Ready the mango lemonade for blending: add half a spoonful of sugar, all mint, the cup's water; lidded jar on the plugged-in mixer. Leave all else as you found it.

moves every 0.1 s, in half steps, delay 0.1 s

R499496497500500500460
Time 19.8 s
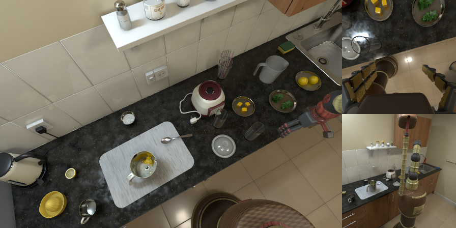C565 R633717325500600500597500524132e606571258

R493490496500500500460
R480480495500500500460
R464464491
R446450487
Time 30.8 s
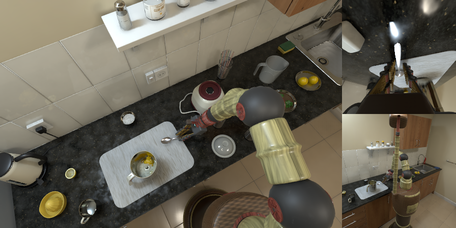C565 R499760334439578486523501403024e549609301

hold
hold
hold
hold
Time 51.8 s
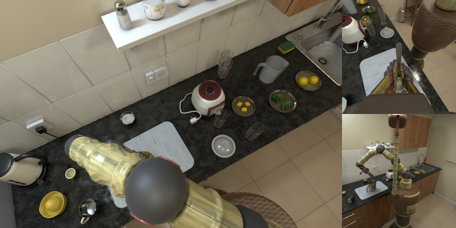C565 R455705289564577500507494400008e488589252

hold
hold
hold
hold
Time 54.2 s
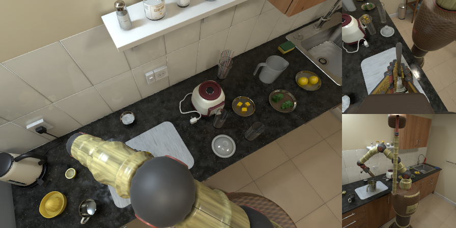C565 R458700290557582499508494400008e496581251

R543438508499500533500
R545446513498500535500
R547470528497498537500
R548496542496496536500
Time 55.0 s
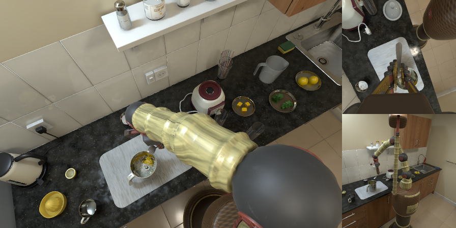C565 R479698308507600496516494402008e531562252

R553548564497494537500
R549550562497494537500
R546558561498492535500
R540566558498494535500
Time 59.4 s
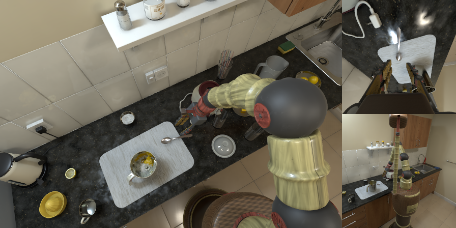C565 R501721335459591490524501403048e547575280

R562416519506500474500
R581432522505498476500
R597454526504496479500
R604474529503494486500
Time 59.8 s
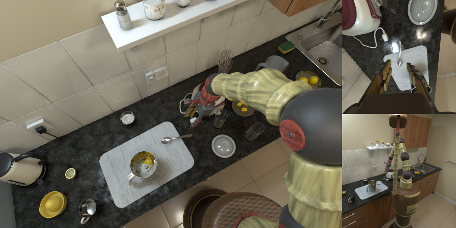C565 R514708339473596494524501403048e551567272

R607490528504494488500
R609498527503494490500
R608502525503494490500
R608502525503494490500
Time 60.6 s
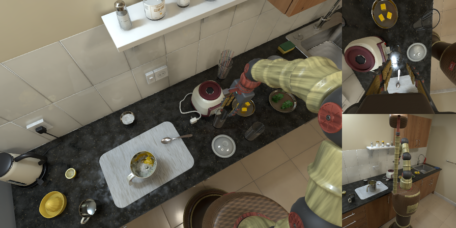C565 R560706351487599496534501406048e566567274

R607502526503494490500
R607502526504494491500
R607504524504494493500
R607506524502494492500
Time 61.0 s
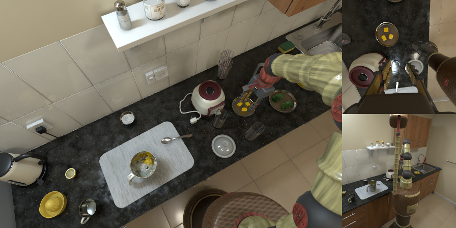C565 R583707358492600498538501407048e575570278

R605510527502492492500
R603516527502492492500
R602520528504492493500
R602522528503490495500
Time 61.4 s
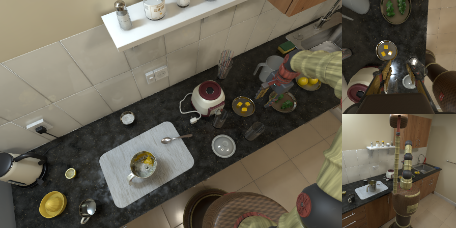C565 R608711365497600499544500410048e587577285

R600526527502490496500
R598530527502490496500
R596534527502490496500
R593536528502490496500
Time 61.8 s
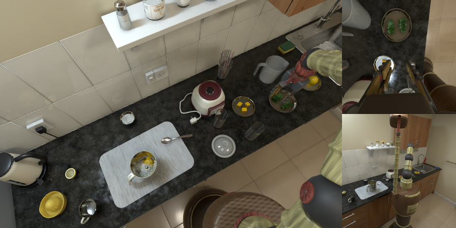C565 R630718372499600499550500414048e598587292

R593538528502490496500
R593540528501490498500
R591544527503490499500
R590548527503490499500
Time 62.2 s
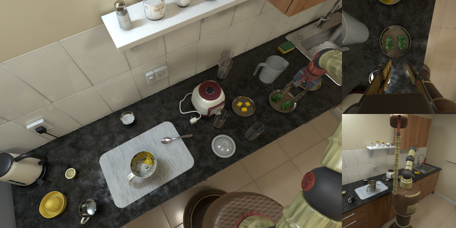C565 R651727378499600499557500418048e610602298

R571558519501492498500
R544570511501494498500
R520564505
R506544501
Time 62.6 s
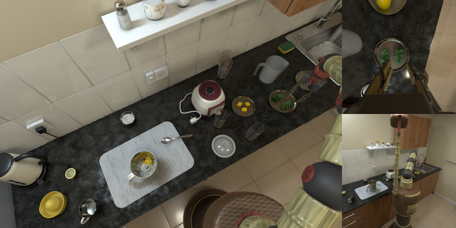C565 R662739382499600499560500420048e616614302

R499522497
hold
hold
hold
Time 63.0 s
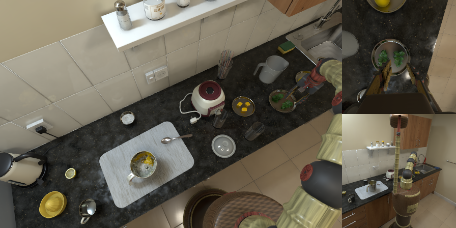C565 R662744382500600500560500420048e618618304

hold
hold
R497496496
R494496495
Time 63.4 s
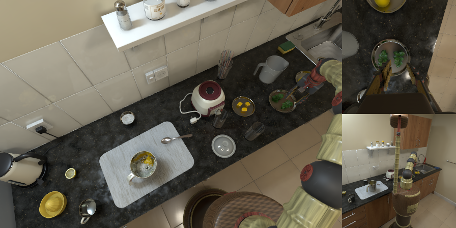C565 R662744382500600500560500420048e618619304

hold
R496494498
hold
hold
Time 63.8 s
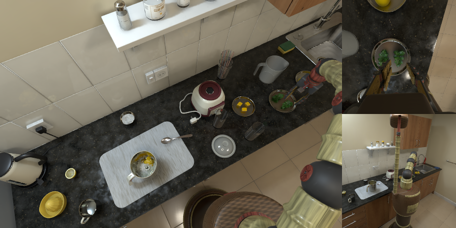C565 R662744382500600500560500420048e617618304

hold
hold
hold
hold
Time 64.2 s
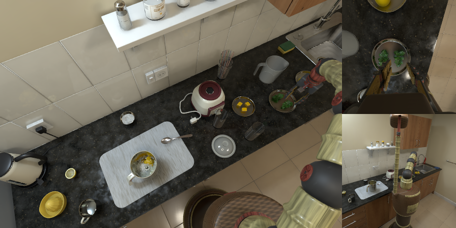C565 R662744382500600500560500420048e617618304

hold
hold
hold
hold
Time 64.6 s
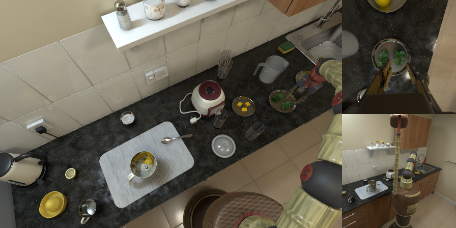C565 R662744382500600500560500420048e617618304

R499510497500504500500
R499526497500510500500
R502542496500514500500
R501546498500516500500
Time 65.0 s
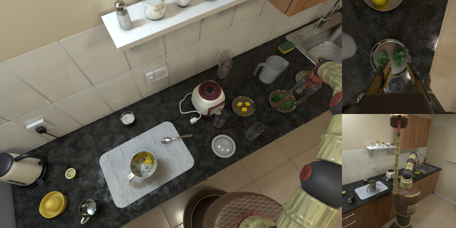C565 R662750382500600500555500417048e618623305

R499540497501512498500
R499530497
R497522496
R497520496
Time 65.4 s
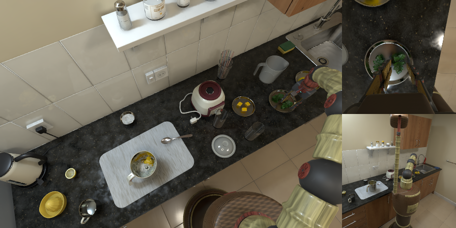C565 R662758382500600500551500414048e619628307

R499512497
hold
hold
R497496496500500500488
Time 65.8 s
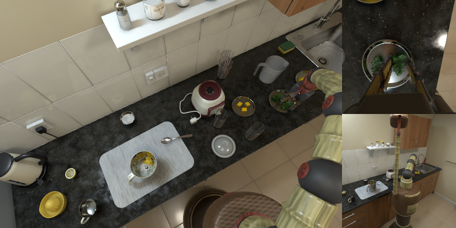C565 R662760382500600500551500414048e619629307

hold
hold
hold
hold
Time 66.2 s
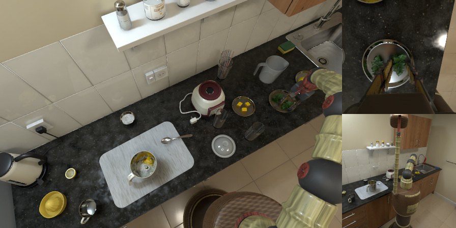C565 R662760382500600500551500414042e619629307

hold
hold
hold
hold
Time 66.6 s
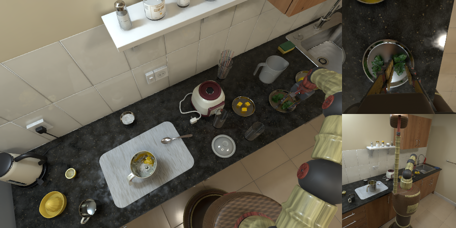C565 R662760382500600500551500414036e619629307

hold
hold
hold
hold
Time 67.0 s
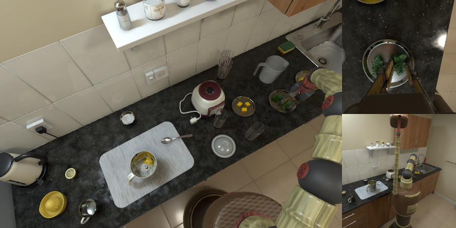C565 R662760383500600500551500414036e619629307

hold
hold
hold
hold
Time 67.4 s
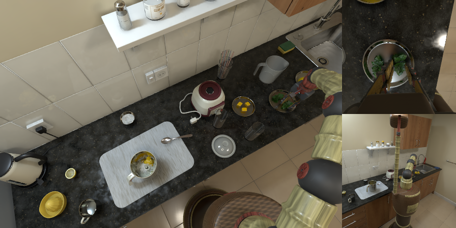C565 R662760383500600500551500414036e619629307

hold
hold
hold
hold
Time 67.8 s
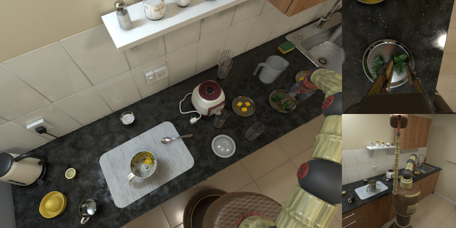C565 R662760383500600500551500414036e619629307

hold
hold
hold
hold
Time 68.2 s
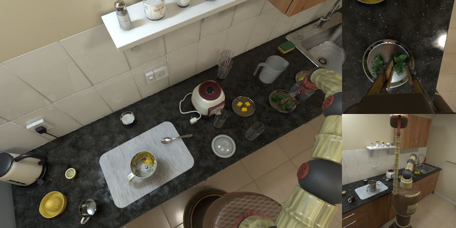C565 R662760383500600500551500414036e619629307

hold
hold
hold
hold
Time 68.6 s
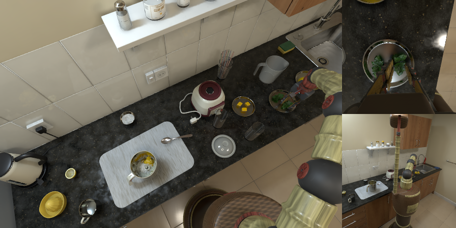C565 R662760383500600500551500414036e619629307

hold
hold
hold
hold
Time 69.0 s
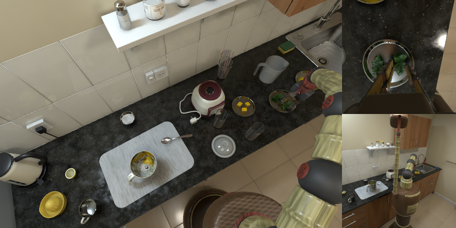C565 R662760383500600500551500414036e619629307

hold
hold
hold
hold
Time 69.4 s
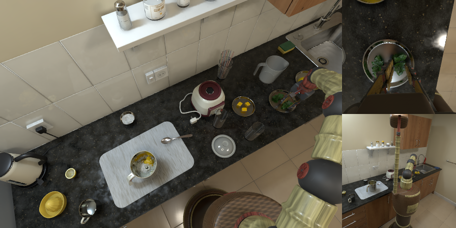C565 R662760383500600500551500414036e619629307

hold
hold
hold
hold
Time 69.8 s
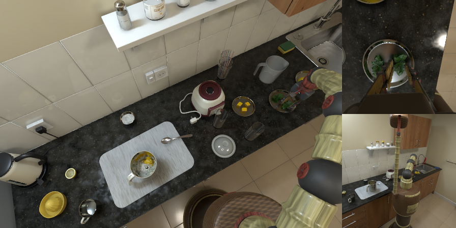C565 R662760383500600500551500414036e619629307

hold
R499496497
R499494497
hold
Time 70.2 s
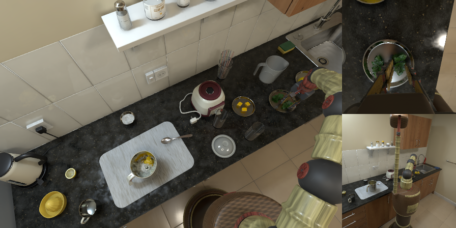C565 R662760383500600500551500414036e619629307

R497494496
hold
hold
R499494497
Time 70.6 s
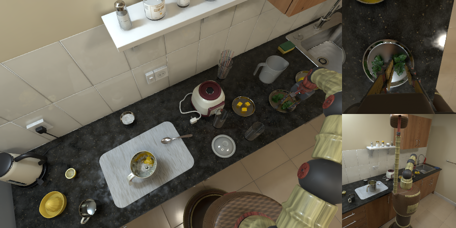C565 R662759382500600500551500414036e619629307

hold
hold
hold
hold
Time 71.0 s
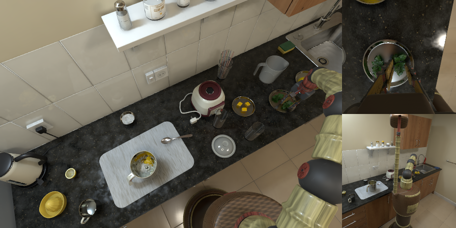C565 R662759382500600500551500414036e619629307

hold
hold
hold
hold
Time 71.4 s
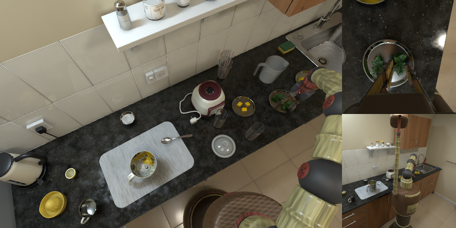C565 R662759382500600500551500414036e619629307

hold
hold
hold
hold
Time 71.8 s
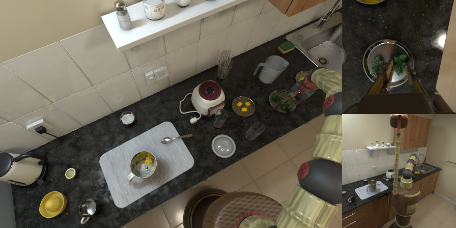C565 R662759382500600500551500414036e619629307

hold
hold
hold
hold
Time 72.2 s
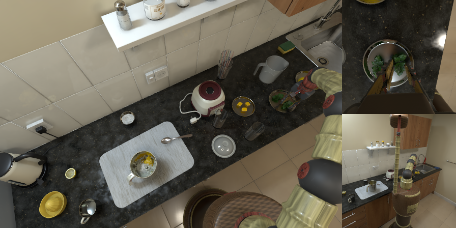C565 R662759382500600500551500414036e619629307

hold
hold
hold
hold
